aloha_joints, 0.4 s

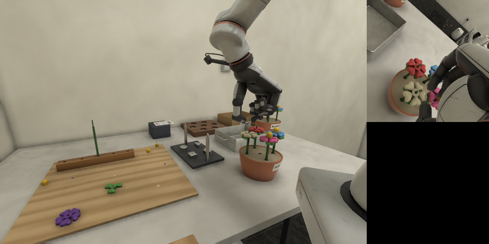R joints 32 -3 133 -58 75 99, 299 -288 203, 2 7 -100, -67 -74 -7, 13, tips 24 42 155, 25 92 156, 8 61 105, -14 57 93, -31 55 85. Torso joints 582. Base. Camera 290 298 365, 37 -89 -27, -92 -38 -1
[0.562, -0.045, 2.316, -1.004, 1.302, 1.736, 0.10, 0.024, 0.042, 0.155, 0.025, 0.092, 0.156, 0.008, 0.061, 0.105, -0.014, 0.057, 0.093, -0.031, 0.055, 0.085, 0.582, 0.000, 0.000, 0.000]

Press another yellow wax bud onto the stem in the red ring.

[0.448, 0.121, 2.130, -1.028, 1.258, 1.686, 0.10, 0.025, 0.042, 0.155, 0.025, 0.092, 0.156, 0.008, 0.061, 0.105, -0.014, 0.056, 0.093, -0.030, 0.056, 0.084, 0.582, 0.000, 0.000, 0.000]
